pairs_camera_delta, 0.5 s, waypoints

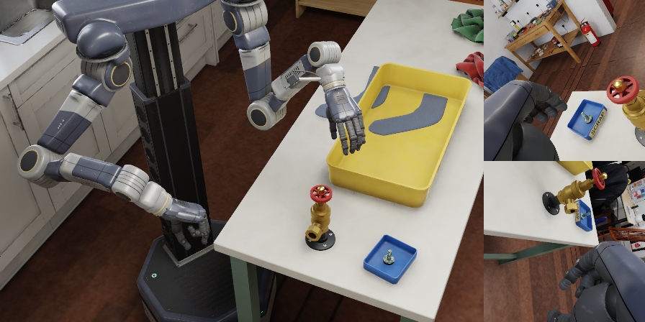R -114 199 1622, 19 90 39, 93 -29 22, 15, tips 15 26 124, 15 68 126, 7 43 74, -10 40 66, -21 39 60. L 260 -50 1735, 14 87 48, -25 -43 87, 79, tips 15 0 124, 21 -94 126, 4 -94 126, -12 -94 121, -28 -95 107. Base. Camera 1405, -7 -74 -67

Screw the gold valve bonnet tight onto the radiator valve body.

done
